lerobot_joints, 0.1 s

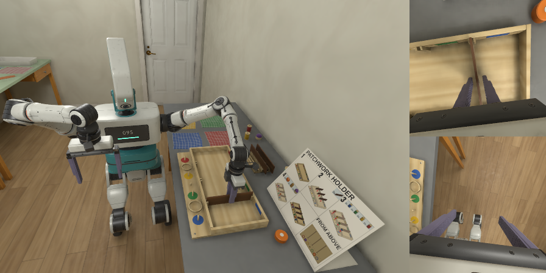R joints 135 22 -105 83 -50 98 -121, 430 -95 226, 0 0 -100, 0 -100 0, 128. L joints -39 131 22 83 125 -72 95, 484 443 35, 0 0 -100, 100 -6 0, 30. Torso joints 213. Base. Camera 1092 82 803, -80 27 -53, 28 96 7
{"right_j1.pos": 134.6, "right_j2.pos": 22.0, "right_j3.pos": -105.3, "right_j4.pos": 83.3, "right_j5.pos": -49.7, "right_j6.pos": 98.1, "right_j7.pos": -121.4, "right_grip.pos": 100, "left_j1.pos": -39.4, "left_j2.pos": 130.8, "left_j3.pos": 21.7, "left_j4.pos": 82.7, "left_j5.pos": 125.4, "left_j6.pos": -72.3, "left_j7.pos": 94.9, "left_grip.pos": 23, "t1.pos": 213.5, "forward.pos": 0.0, "left.pos": 0.0, "turn_left.pos": 0.0}

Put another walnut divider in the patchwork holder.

{"right_j1.pos": 134.6, "right_j2.pos": 22.0, "right_j3.pos": -105.3, "right_j4.pos": 83.5, "right_j5.pos": -49.8, "right_j6.pos": 98.0, "right_j7.pos": -121.3, "right_grip.pos": 100, "left_j1.pos": -38.8, "left_j2.pos": 130.9, "left_j3.pos": 21.7, "left_j4.pos": 82.5, "left_j5.pos": 125.5, "left_j6.pos": -73.0, "left_j7.pos": 94.8, "left_grip.pos": 23, "t1.pos": 213.6, "forward.pos": 0.2, "left.pos": 0.0, "turn_left.pos": 0.0}
